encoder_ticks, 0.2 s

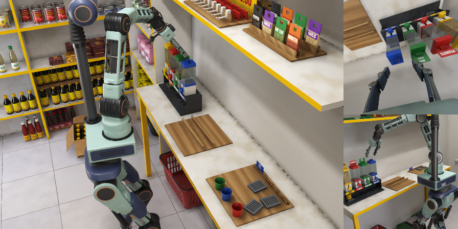R joints -59 14 -3 94 -33 52 66, 452 409 383, 58 8 -81, -12 99 1, 76. Torso joints 369. Base. Camera -9 -1430 1226, 17 81 -56, 97 -23 -3
1376,2211,2010,3113,1670,2634,2794,76,369,0,0,2048

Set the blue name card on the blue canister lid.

1417,2156,1994,3208,1672,2575,2762,76,369,0,0,2048
